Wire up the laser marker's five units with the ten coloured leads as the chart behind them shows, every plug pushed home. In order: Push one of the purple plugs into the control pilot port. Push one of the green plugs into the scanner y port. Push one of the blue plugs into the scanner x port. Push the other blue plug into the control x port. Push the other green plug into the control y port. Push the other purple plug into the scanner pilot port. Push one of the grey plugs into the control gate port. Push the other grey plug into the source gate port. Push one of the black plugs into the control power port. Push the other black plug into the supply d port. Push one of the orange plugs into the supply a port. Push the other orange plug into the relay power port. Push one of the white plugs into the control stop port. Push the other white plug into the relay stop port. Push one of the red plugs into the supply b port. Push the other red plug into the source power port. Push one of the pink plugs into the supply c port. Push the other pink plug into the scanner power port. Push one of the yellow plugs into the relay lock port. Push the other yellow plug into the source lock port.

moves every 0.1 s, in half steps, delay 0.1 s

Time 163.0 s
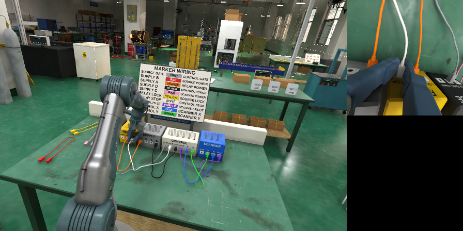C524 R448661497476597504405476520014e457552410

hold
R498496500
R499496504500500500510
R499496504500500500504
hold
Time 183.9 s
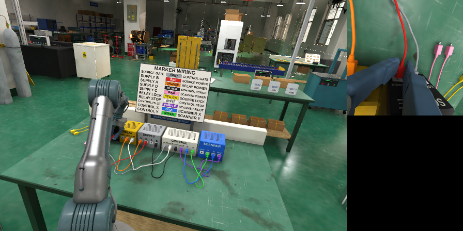C524 R419661502475597499405476521014e444558416

R504498518
R503498512
R500498502
R500498498
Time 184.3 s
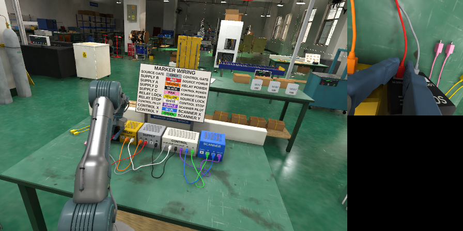C524 R419661503475597499405476521014e444559417

R499498494
hold
R499496494
hold
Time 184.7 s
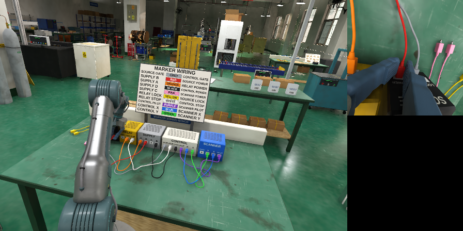C524 R419661503475597500405476520014e444558416

hold
R500496498
R500496502500500500510
R501496504500500500504
R500496502
R500498498
